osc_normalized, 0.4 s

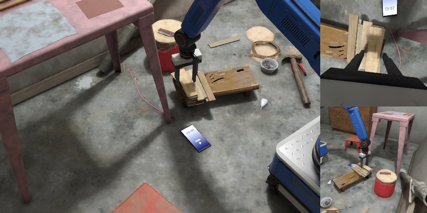R 381 -832 139, 0 1 -100, 96 -29 0, 72. Camera 1266 248 1556, -37 -54 -75, -82 58 -1

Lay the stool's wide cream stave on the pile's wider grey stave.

[-0.002, 0.004, 0.136, 0.000, 0.000, 0.000, -0.12]
